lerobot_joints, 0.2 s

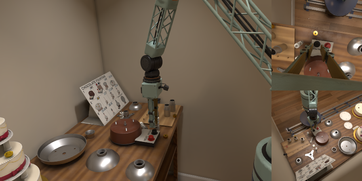R joints 26 37 122 3 22 -29, 607 -279 108, 1 1 -100, -1 100 1, 38. Torso joints 103. Camera 286 708 665, 37 -87 -33, -93 -36 -7
{"j1.pos": 26.3, "j2.pos": 36.6, "j3.pos": 121.5, "j4.pos": 2.5, "j5.pos": 21.9, "j6.pos": -29.0, "grip.pos": 21, "t1.pos": 102.6}

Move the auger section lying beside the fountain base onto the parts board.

{"j1.pos": 27.5, "j2.pos": 35.0, "j3.pos": 119.4, "j4.pos": 4.9, "j5.pos": 26.3, "j6.pos": -24.8, "grip.pos": 21, "t1.pos": 102.6}
